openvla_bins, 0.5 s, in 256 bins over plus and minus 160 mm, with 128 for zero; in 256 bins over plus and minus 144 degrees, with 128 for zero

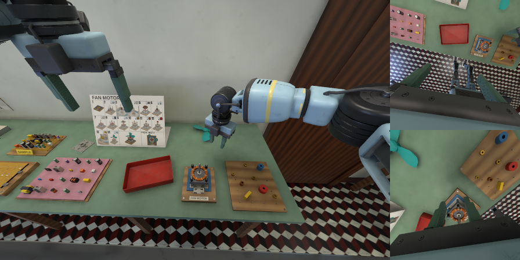R 97 55 568, 1 75 66, 79 41 -47, 42. L -201 -53 273, 0 74 67, 100 2 -2, 110. Base. Head 2 42. Camera 607, 0 -74 -67

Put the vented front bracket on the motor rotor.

143 122 169 128 129 129 98 128 128 128 128 128 128 255 128 128 128 128 128
